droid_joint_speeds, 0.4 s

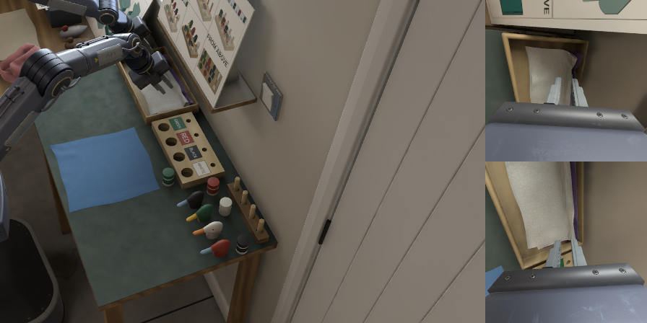R joints -24 60 -3 59 -42 45 -40, 702 -12 93, 53 -6 -85, 84 -9 53, 18. L joints -4 51 4 66 -35 37 -72, 718 158 93, 52 -5 -85, 85 -8 53, 18. Torso joints 446. Base. Camera 93 -1202 1362, 40 50 -76, 85 -52 11

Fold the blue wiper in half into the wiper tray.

[0.10, -0.44, 0.13, 0.56, 0.19, 0.19, -0.12, 0.70, -0.20, -0.25, 0.00, 0.38, 0.07, 0.35, 0.17, 0.71, 0.000, 0.000, 0.000, 0.000]
